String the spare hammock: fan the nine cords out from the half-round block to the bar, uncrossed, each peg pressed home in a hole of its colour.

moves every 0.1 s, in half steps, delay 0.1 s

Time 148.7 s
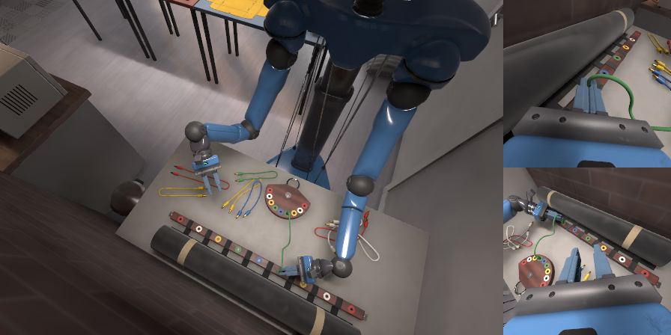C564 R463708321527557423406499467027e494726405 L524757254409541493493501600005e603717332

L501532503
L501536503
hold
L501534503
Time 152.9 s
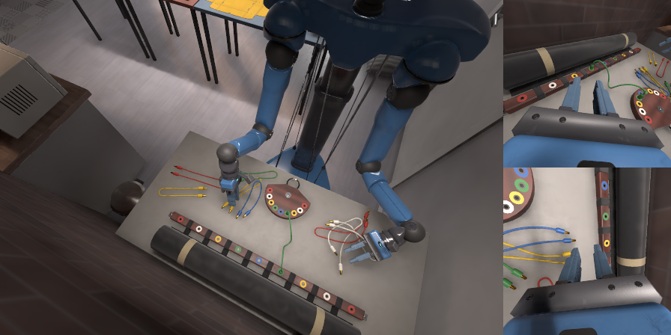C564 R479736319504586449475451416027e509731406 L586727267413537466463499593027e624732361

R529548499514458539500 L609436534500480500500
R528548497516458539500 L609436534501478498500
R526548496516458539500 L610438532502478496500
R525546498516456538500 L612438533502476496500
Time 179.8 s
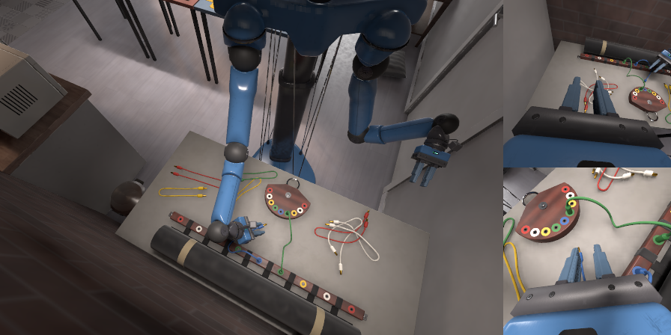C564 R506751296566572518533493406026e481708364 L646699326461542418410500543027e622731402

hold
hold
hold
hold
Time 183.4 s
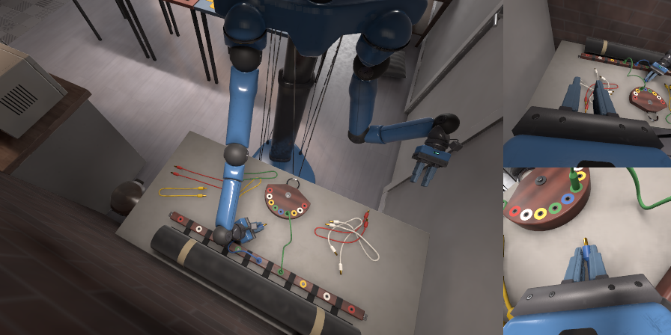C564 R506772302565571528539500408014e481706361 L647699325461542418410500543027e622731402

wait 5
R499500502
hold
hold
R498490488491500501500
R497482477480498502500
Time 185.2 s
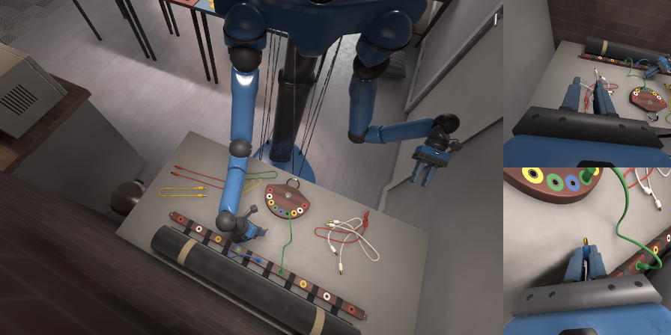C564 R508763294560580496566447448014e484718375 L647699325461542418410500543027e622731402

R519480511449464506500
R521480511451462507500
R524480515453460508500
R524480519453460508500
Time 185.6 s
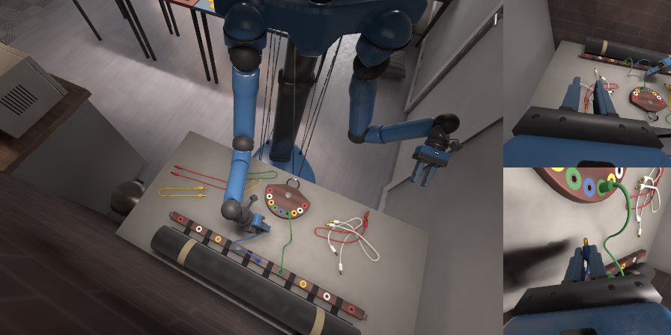C564 R513758297560578482578439492014e487725385 L647699325461542418410500543027e622731402

R525480522452460510500
R526480524454460511500
R526480526453460513500
R525482528453460513500
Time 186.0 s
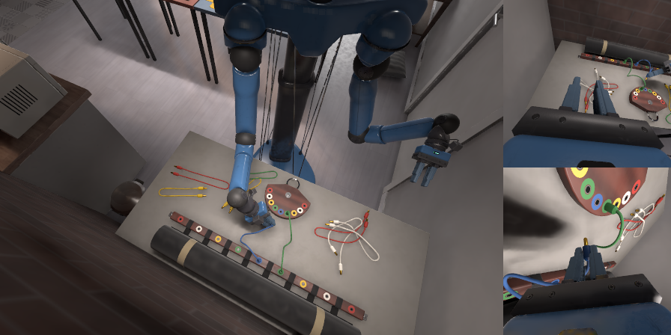C564 R519754302560575473579450537014e489729394 L647699325461542418410500543027e622731402

R528484532455458513500
R529486534454458515500
R528494536456458516500
R525502539459458515500
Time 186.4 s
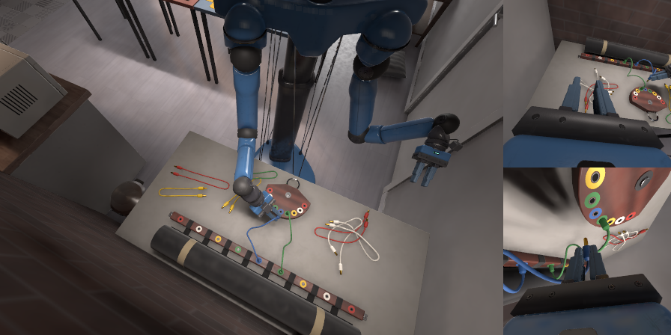C564 R525751309562571466565479573014e491732404 L647699325461542418410500543027e622731402

R518514538468464514500
R514524534478472510500
R509526525491484505500
R504524517502494501500
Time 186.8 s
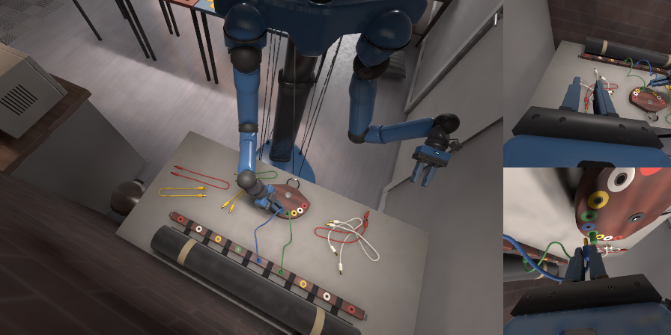C564 R528754317563570466545502589014e492734413 L647699325461542418410500543027e622731402

R501516507504498500500
R501508503
R499502502502500501500
hold
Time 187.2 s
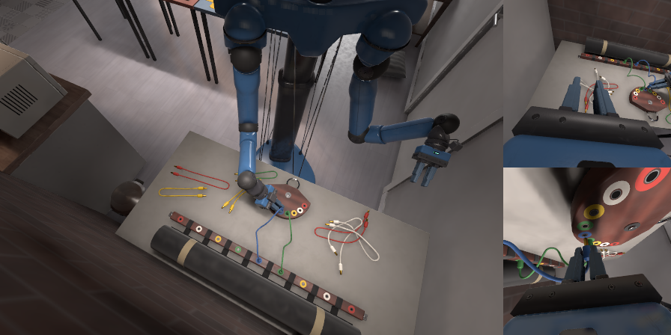C564 R529757318564570469544500590014e492734414 L647699325461542418410500543027e622731402

hold
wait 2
R501504498
R501508498
R501510498
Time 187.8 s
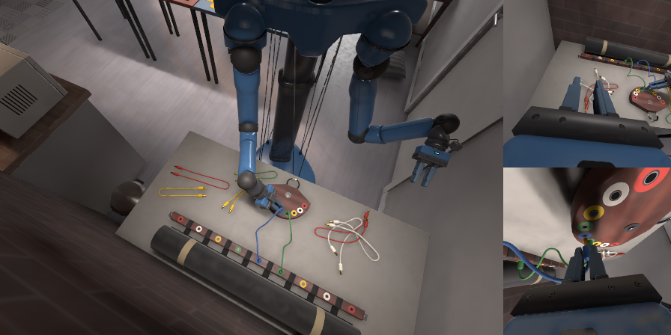C564 R529758318564571469544500590014e492734414 L647699325461542418410500543027e622731402

R500512500
R500510500
R500506500
R500504500499500502500
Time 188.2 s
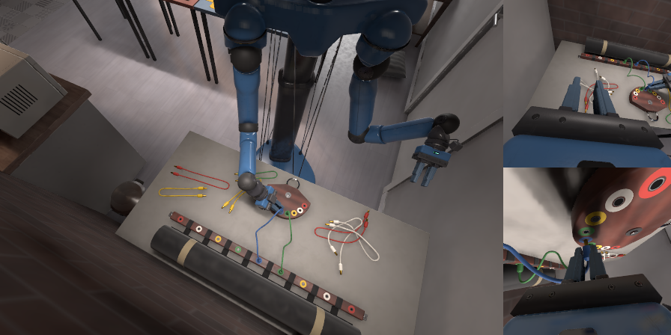C564 R529760318564571469544499590014e492734415 L647699325461542418410500543027e622731402

hold
hold
R500512500500492500500
R501524498500486500500
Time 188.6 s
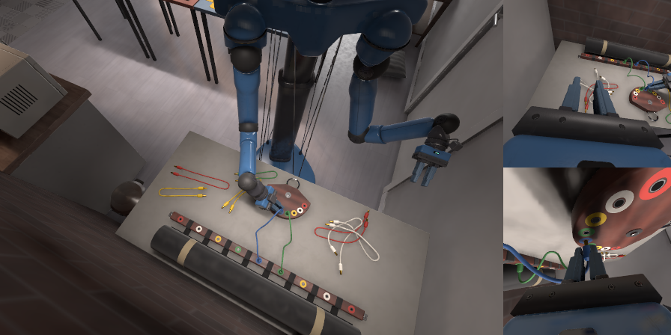C564 R529760318563571469544500590014e492734415 L647699325461542418410500543027e622731402

R501528498501506503500
R498528499501526503500
R498530499502506505500
R498524499504478506500
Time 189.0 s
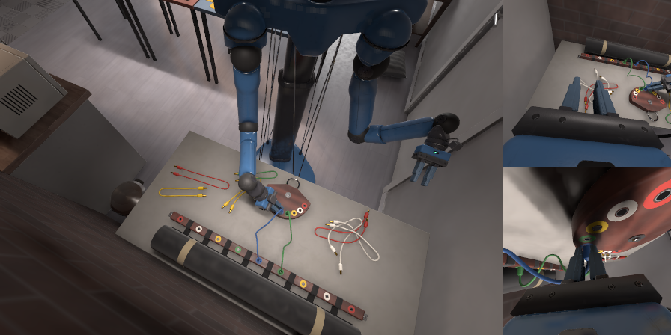C564 R529764318563570466547501588015e492735417 L647699326461542418410500543027e622731402

R498524499505490504500
R498522499503516503500
R500512500501514503500
R500502500501500503500
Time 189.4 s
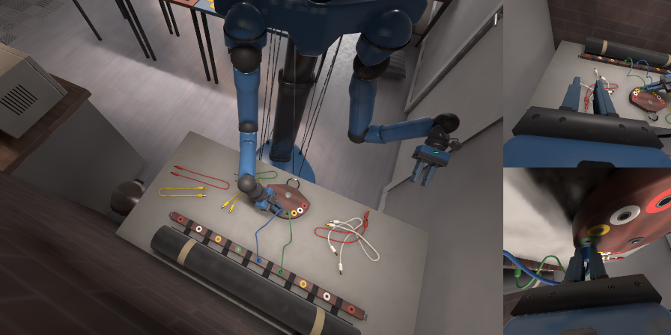C564 R529764318564570468544500590014e492734416 L647699326461542418410500543027e622731402

R501500498
R501500498500498500500
hold
hold
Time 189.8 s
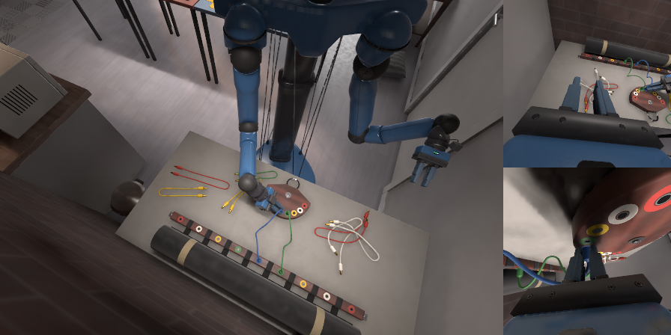C564 R529764318563571469544500590014e492735416 L647699325461543418410500543027e622731402

R499498497
R501494498
hold
hold
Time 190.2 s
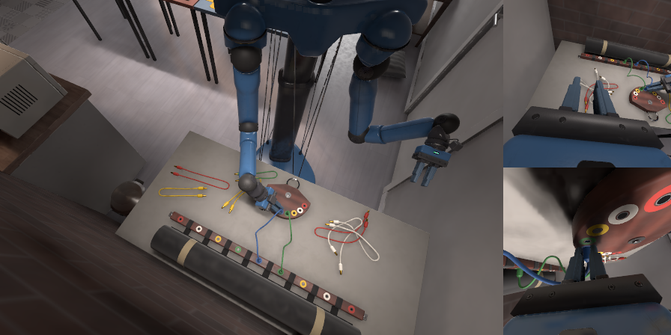C564 R529764318563571469544500590014e492735416 L647699325461542418410500543027e622731402

hold
R500494500498500499513
hold
hold
hold
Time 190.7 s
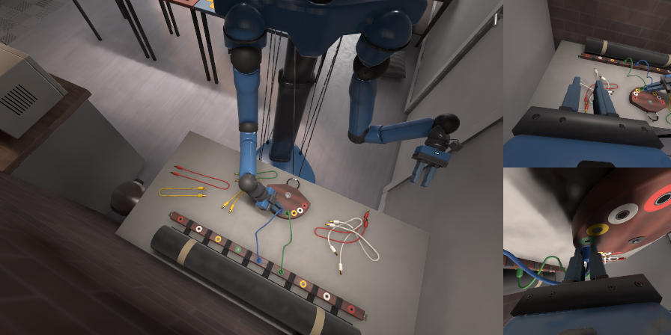C564 R529764318563571469544500590014e492735416 L647699325461543418410500543027e622731402

hold
R499502502
R497500501
R483486508
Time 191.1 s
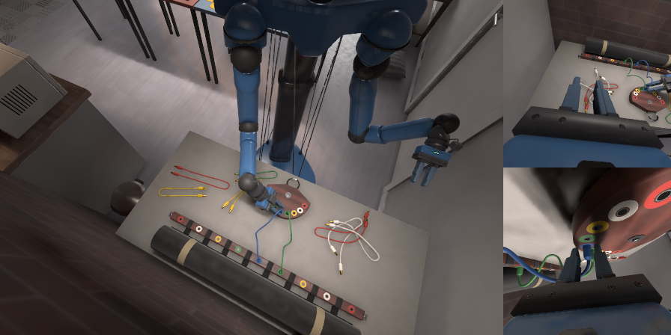C564 R529763318563571468544501590027e492734415 L647699325461542418410500543027e622731402

R467470516
R450452526
R441444531
R458458521
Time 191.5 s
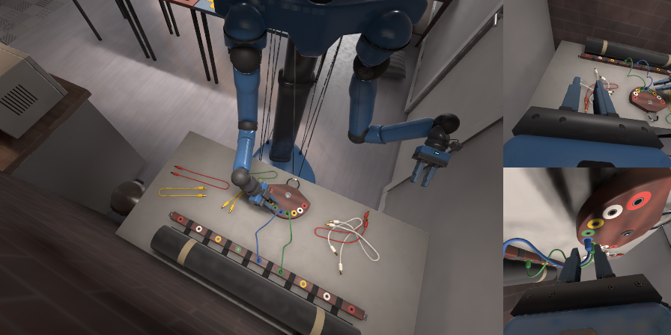C564 R520755322563571468544501590027e492735417 L647699325461542418410500543027e622731402

R481480509
R495494502
hold
hold
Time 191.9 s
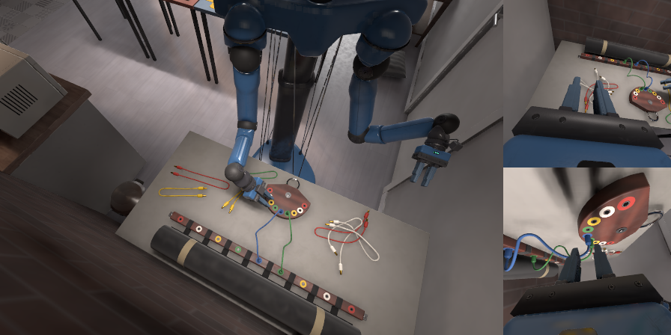C564 R516751324563571468544501590027e491735418 L647699325461542418410500543027e622731402

hold
B500500499
B501503490
B502509475
B503516458
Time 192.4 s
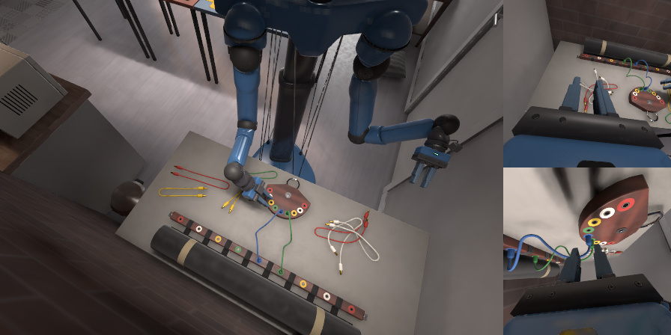C564 R514751325563571467546501589027e491735418 L645699323459542419411500545027e622731401

B505521446
B506524438
B507524436
B506522438
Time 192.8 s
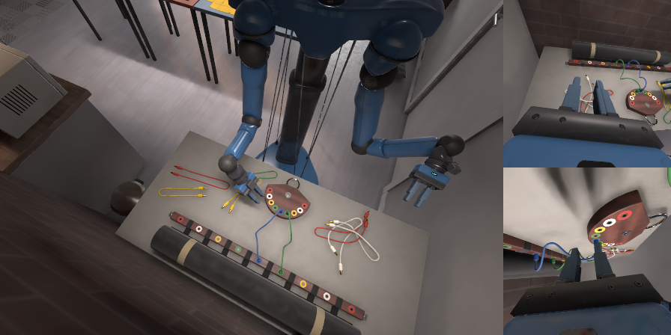C564 R504751328556571457560501580027e496735424 L633699305446542427420500560027e623731387

B505519447
B503515460
B502508477
hold
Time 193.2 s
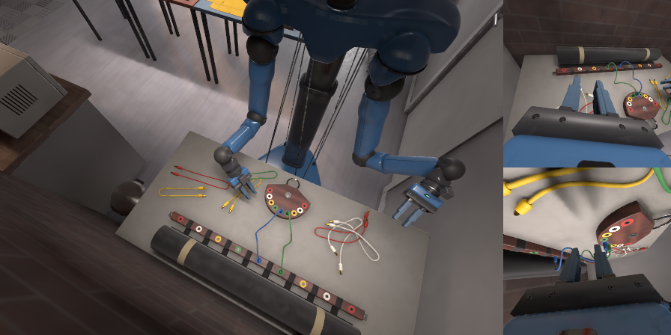C564 R496751333549571449571501570027e503735429 L619699290436543436430500571027e622731372

hold
hold
hold
hold
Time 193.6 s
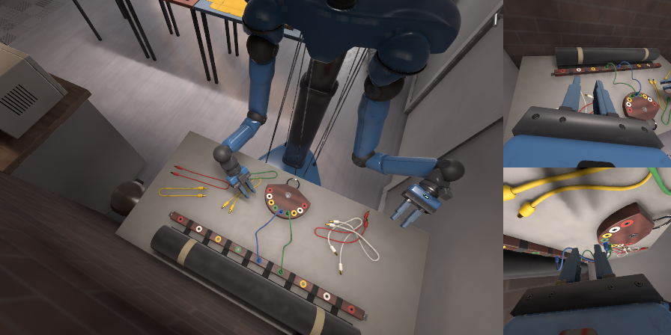C564 R495751333549571449572501570027e503735430 L618699291436542436430500571027e621731371

hold
R501504503502496510500
R501510507502492520500
R500518515504490532500
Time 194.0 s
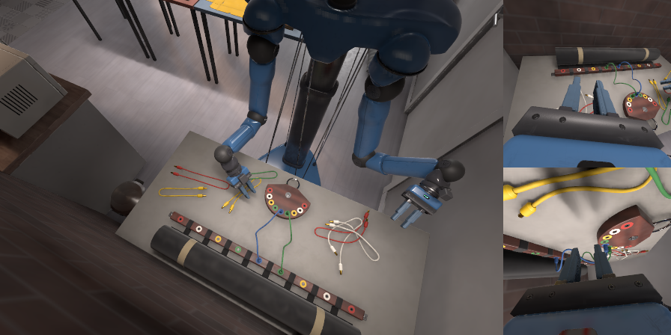C564 R495752334546574450570504571027e503735430 L619699290435542436430500571027e621731371

R498524525508488543500
R497526532510484548500
R494524534513482551500
R490522539515482552500
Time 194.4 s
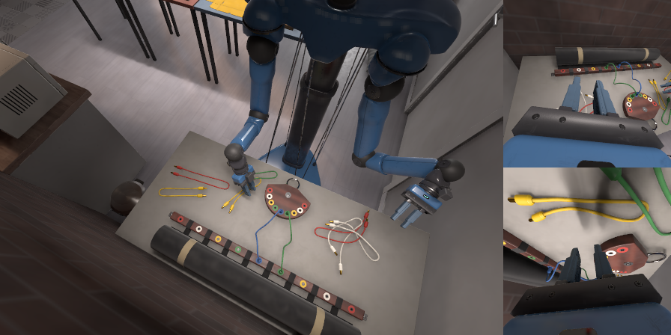C564 R495757339524588459558520579027e505735433 L619699290435542436430500571027e621731371

R485520539515482552500
R483518545517482551500
R480512546517480551500
R479508548520480550500
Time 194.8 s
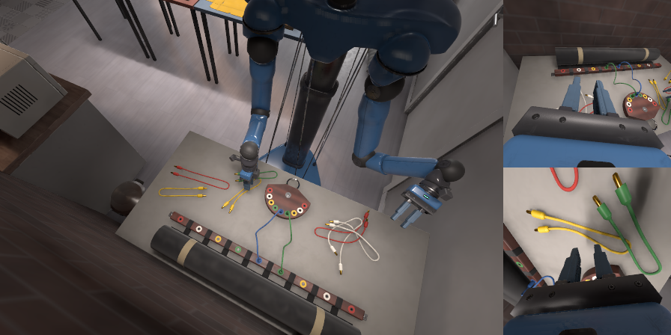C564 R492761349492596472536529589027e507735438 L619699290435542436430500571027e621731371

R479504548522482549500
R476502546522482549500
R475498544522482549500
R475496542524482550500
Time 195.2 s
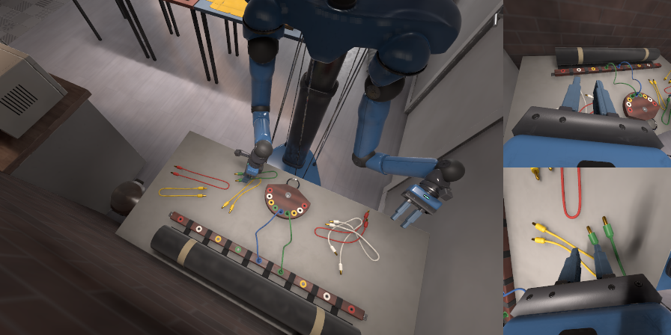C564 R487762359460590484512523597027e507735443 L619699290435542436430500571027e621731371

R477492538525484548500
R482492531522488540500
R487496520518490529500
R492504514514494519500
